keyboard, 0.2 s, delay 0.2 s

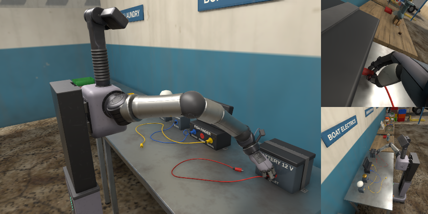R 405 562 783, 36 91 21, 27 11 -96, 8, tips 10 30 103, 20 50 105, 5 52 105, -8 36 47. Base. Camera 1433, -1 31 95, 100 5 0

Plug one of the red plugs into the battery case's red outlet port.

> d5 r1 w6 x8 B 0 0 -0.1
